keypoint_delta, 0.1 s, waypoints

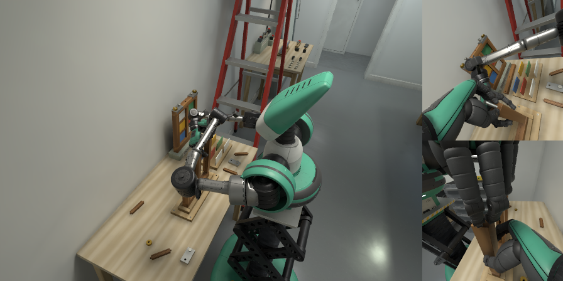R 27 944 1087, 61 73 -29, -43 0 -90, 30, tips 15 23 125, 23 68 125, 7 68 126, -10 43 56, -22 42 51. L 33 837 1087, -1 100 1, 43 1 -90, 7, tips 15 -36 124, 24 -59 125, 6 -59 125, -10 -40 66, -21 -39 59. Base. Camera 1158, 3 62 78, 100 -5 0

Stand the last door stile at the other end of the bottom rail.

R499500501505500509496500491t500495499i500505500m500507500r500499504l500498503 L497522501498500506504501493t502485495i499507498m500507496r500500497l500500497 B500500500
